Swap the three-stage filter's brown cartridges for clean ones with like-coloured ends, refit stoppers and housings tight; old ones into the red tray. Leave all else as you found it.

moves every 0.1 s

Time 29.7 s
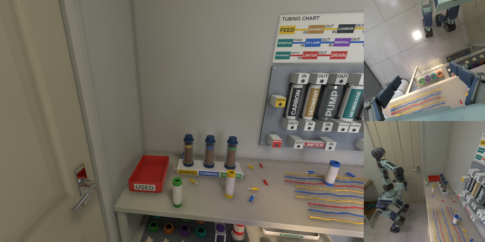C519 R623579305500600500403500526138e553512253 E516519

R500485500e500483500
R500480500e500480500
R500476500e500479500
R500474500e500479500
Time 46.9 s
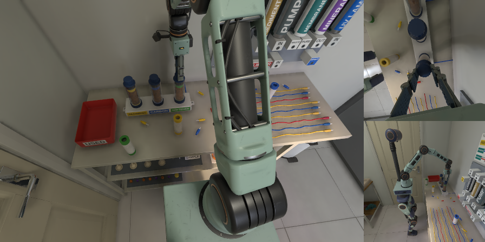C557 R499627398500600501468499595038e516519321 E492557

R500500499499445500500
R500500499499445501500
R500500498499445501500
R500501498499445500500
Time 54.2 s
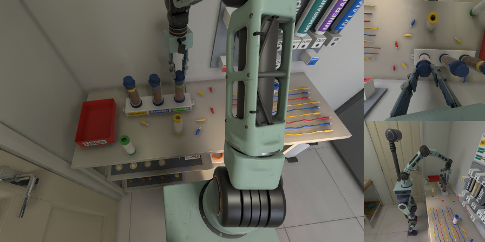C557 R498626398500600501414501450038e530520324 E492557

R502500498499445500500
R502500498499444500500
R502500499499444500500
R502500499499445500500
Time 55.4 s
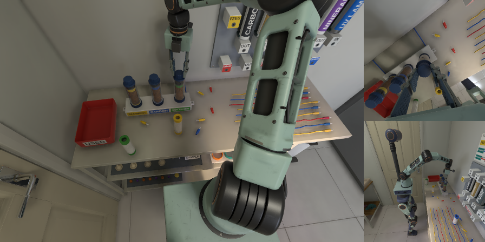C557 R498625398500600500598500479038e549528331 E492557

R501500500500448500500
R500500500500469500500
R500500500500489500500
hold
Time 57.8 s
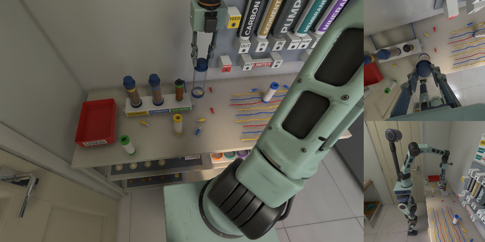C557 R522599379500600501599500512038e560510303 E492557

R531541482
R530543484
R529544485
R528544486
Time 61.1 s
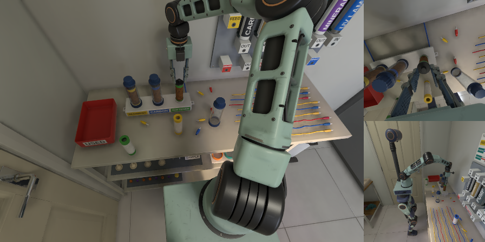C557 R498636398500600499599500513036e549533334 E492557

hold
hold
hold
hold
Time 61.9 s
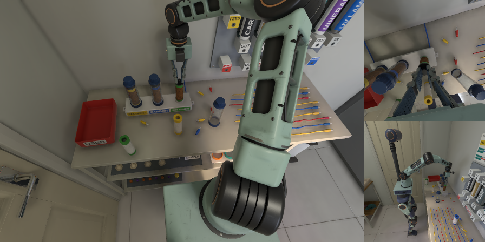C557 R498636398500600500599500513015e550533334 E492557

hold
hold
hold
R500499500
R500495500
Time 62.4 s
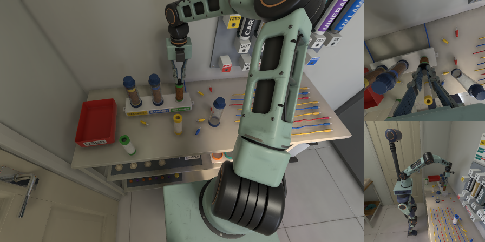C557 R498636398500600500599500513014e550533334 E492557

R500488500
R500481500
R500478499
R500487499
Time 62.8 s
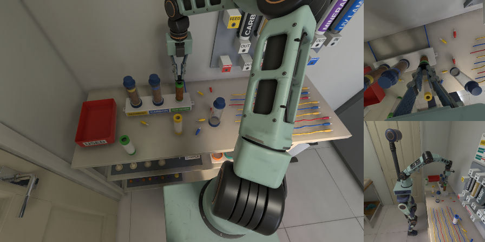C557 R498629398500600500599500513014e549530332 E492557

hold
R499501500
hold
R500500500
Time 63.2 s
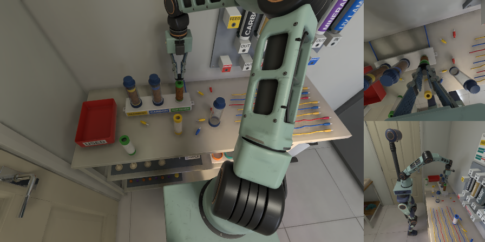C557 R498628398500600500599500513014e549530332 E492557

hold
R505498491e508496494
R513495476
R517502466
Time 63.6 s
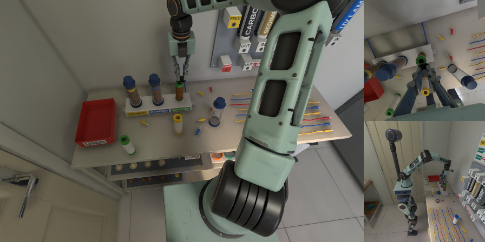C557 R501627393500600500599500513014e553527328 E492557

R512520466
R505536472
R501543478
R498545482
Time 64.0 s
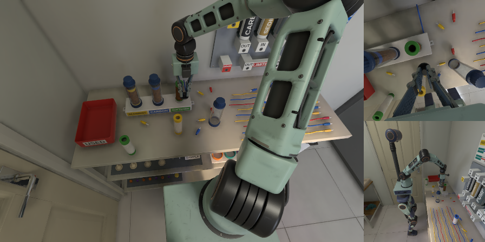C557 R504643380500600500599500513014e555525325 E492557

R496546484
R494547487
R493546489
R494543491
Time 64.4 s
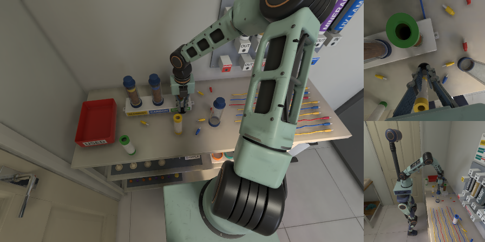C557 R502663374500600500599500513014e552532333 E492557

R496535493
R498526496
R500517499
R500510500
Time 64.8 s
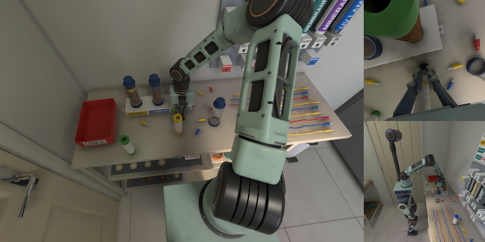C557 R501674373500600500599500513014e549538338 E492557

hold
hold
R501501500505500500500
R502501499509500501500
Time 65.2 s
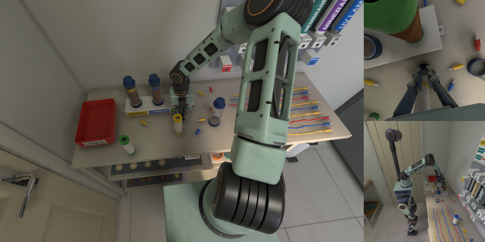C557 R501674373499600505599500513014e547537338 E492557

R502501498507500501500
hold
hold
R500501500499500500515
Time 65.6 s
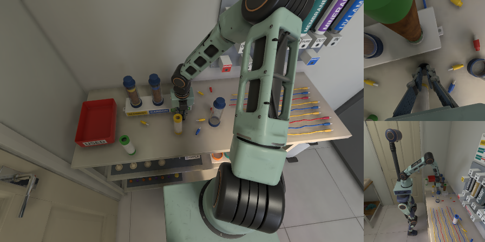C557 R501674373499600509599500513014e545534336 E492557

hold
hold
hold
R500498501501500499535
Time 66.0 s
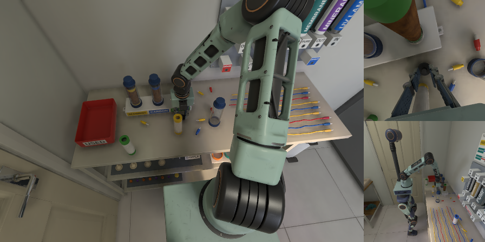C557 R501674373499600509599500513031e545534336 E492557

R500489502505502499500e493487492
R499480503509504498500
R498479505512506497500
R496484507514507497500
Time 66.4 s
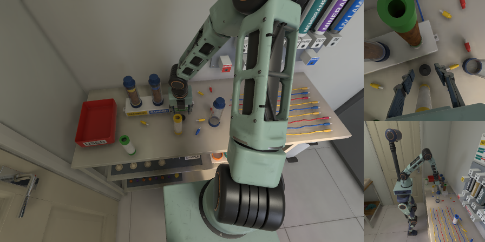C557 R500667375503597523600496506065e537526331 E492557

R496487509516507497500
R496487509516507498500
R496488510516507498500
R497489512516507499500
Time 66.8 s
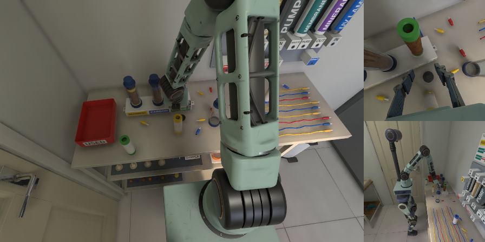C557 R499662378509589545600493494064e523520325 E492557

R496489513517507499500
R496490512517506500500
R495491513517506500500
R496492514516506500500
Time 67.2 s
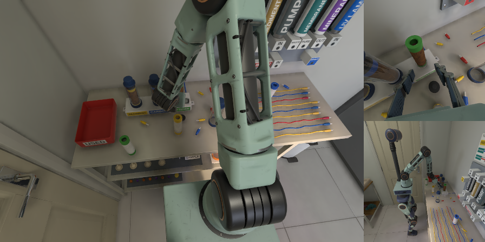C557 R497658383513577562599495485064e519523327 E492557

R497493516516505501500
R500494518514504501500
R504497524509503500500
R506499529
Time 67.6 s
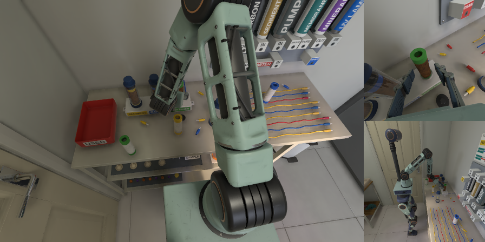C557 R497655392517564575598500478064e516529331 E492557

R505500519
R502500506
hold
hold
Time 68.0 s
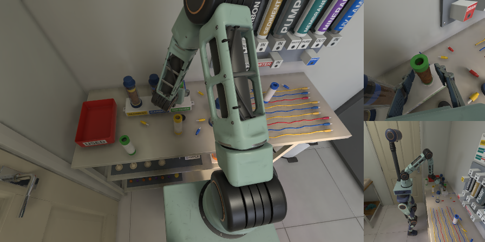C557 R498655397517564575598500478064e517530332 E492557

R499501499500500500485
R498501498500500500460
R498500498500500500460
R499500499500500500460
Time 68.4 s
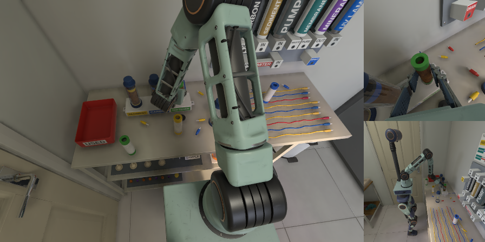C557 R497655396517564575598500478038e517530332 E492557

R500500500500500500461
hold
hold
R500500500
R500497500
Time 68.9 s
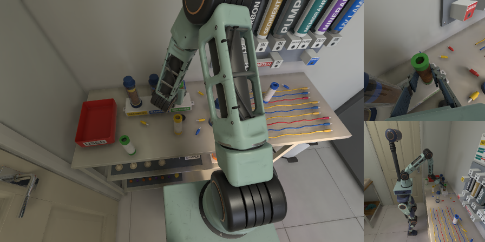C557 R497655396517564575598500478037e517530332 E492557

R500494499
R500489499
R500482499500500500500
R500475499
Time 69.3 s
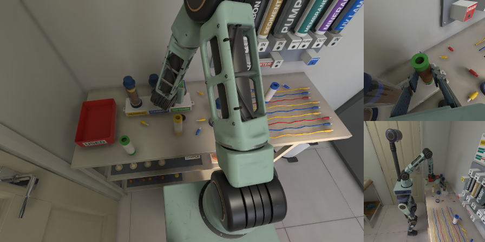C557 R498653395517565574598500478037e518527329 E492557

R499470498
R500476498
hold
hold
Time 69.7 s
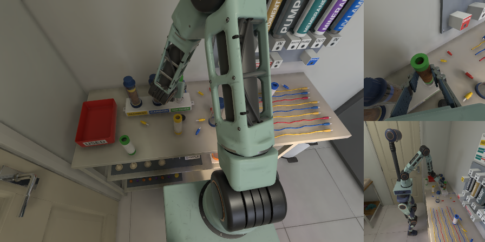C557 R497645396517564575598500478037e518521325 E492557

R499502501
R498499498500500501500
R493496487497502507500
R486493476494504513500
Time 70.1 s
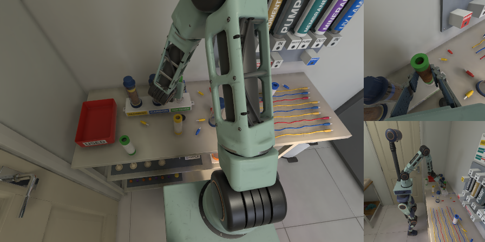C557 R496645393515566573597504477037e519520323 E492557

R480496473493505515500
R477499474492506515500
R473499476491506515500e508490488
R471498477491506516500
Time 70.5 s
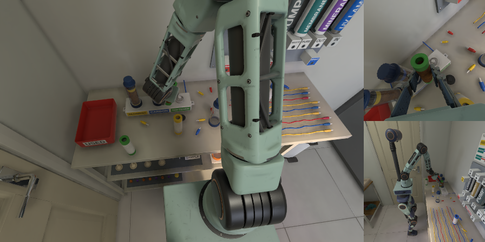C557 R488644383506575565593520469037e522514316 E492557

R470499479491506515500
R469500481490506514500
R467500483490507514500
R467501485490507515500
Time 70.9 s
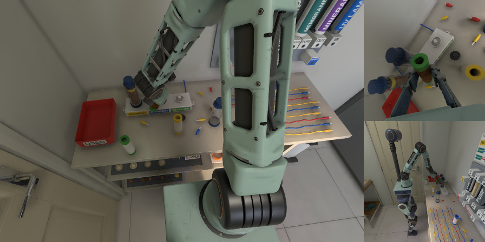C557 R473643373493585553582535454037e523512314 E492557

R467503486490507514500
R466503487489506513500
R466503488489506513500
R465503489489507513500
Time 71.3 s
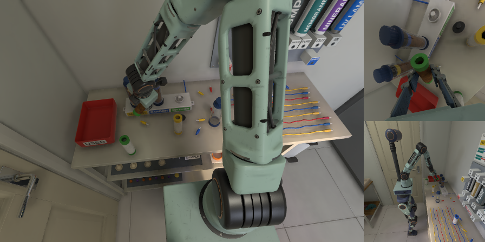C557 R458645367480589540568542440037e523514317 E492557

R466504490489508512500
R465505490488507512500
R465506491488507512500e506519522
R466506491488507512500
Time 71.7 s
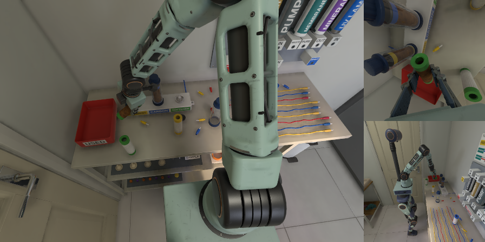C557 R443647363468591527553541426037e523520325 E492557

R466506491487507512500
R465506490487507511500
R466507490487507510500
R466507490487507510500
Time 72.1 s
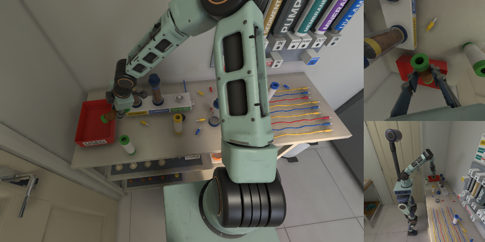C557 R429649359457589515540533415037e524531334 E492557

R467507490486507510500
R467508489486507510500
R467510488486507509500
R468511487486507509500
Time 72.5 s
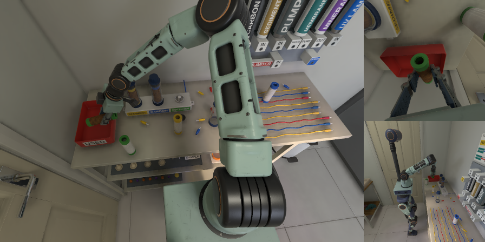C557 R413653354444583500525517405037e523545343 E492557

R470513487485506509500
R474514488486506508500
R485509493491504505500
R496503497
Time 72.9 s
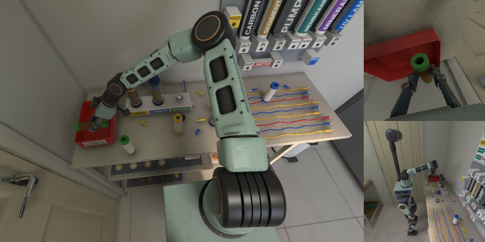C557 R402659349436576489516500401037e523560349 E492557

hold
hold
R498516500
R496531499
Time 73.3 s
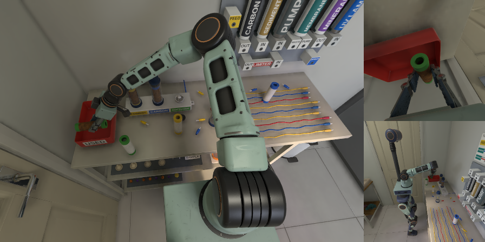C557 R402661349435576490516500401037e522562350 E492557

R497537499
R500532500
R501523500e496517503
R500515500
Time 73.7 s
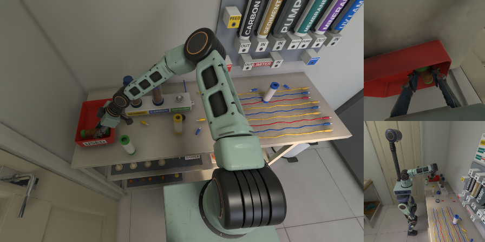C557 R401674349435575489516500401037e518571352 E492557

R500507500
hold
hold
R501502500500499499510
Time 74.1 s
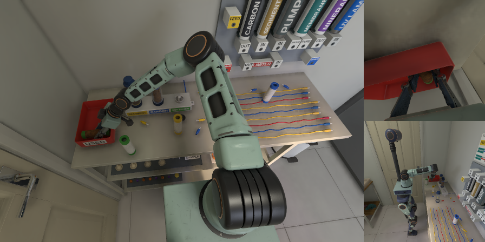C557 R401676349435575490516500401037e518572352 E492557

R501502500500499499508
R501501500500500500500
hold
R500488500
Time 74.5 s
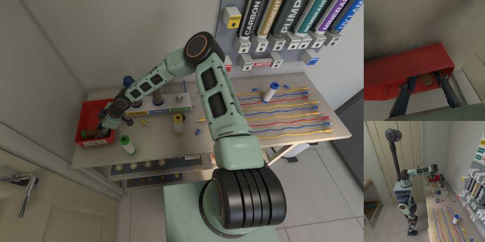C557 R401677349435575489516500401045e518573352 E492557

R500467500
R503456498501499498520
R509458494503496494500
R515467490506494491500
